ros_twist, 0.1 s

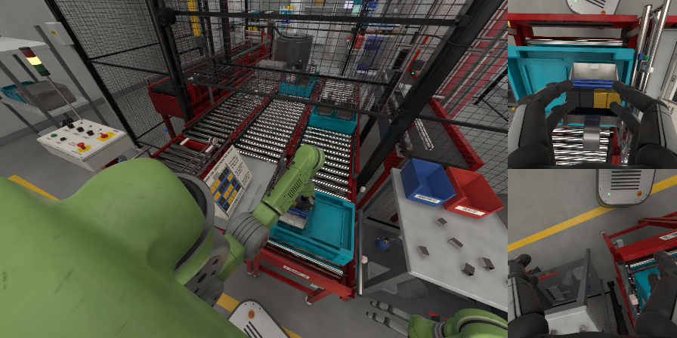R 379 -271 202, 2 0 -100, -1 100 0, 126, tips 18 -92 135, 18 92 135, -18 92 135, -18 -92 135. L 513 193 270, 0 -4 -100, -33 94 -3, 57, tips 19 36 146, 18 -37 146, -18 -37 147, -18 37 147. Base. Head 43 46. Camera 89 54 894, 51 48 -72, 68 -73 0

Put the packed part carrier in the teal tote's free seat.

right_twist: {linear: {x: 0.149, y: 0.135, z: 0.028}, angular: {x: -0.02, y: -0.11, z: 0.10}}
right_gripper: {position: 0.126}
right_thumb: {thumb_x: 0.000, thumb_y: -0.048, thumb_z: -0.043}
right_index: {index_x: 0.000, index_y: 0.040, index_z: -0.034}
right_middle: {middle_x: 0.000, middle_y: 0.040, middle_z: -0.034}
right_ring: {ring_x: 0.000, ring_y: -0.041, ring_z: -0.034}
left_twist: {linear: {x: 0.166, y: 0.061, z: -0.019}, angular: {x: -0.20, y: 0.05, z: 0.00}}
left_gripper: {position: 0.058}
left_thumb: {thumb_x: 0.000, thumb_y: 0.000, thumb_z: 0.000}
left_index: {index_x: 0.000, index_y: 0.000, index_z: 0.000}
left_middle: {middle_x: 0.000, middle_y: 0.000, middle_z: 0.000}
left_ring: {ring_x: 0.000, ring_y: 0.000, ring_z: 0.000}
cmd_vel: {linear: {x: 0.000, y: 0.000}, angular: {z: 0.00}}
head: {pan: 0.00, tilt: 0.00}
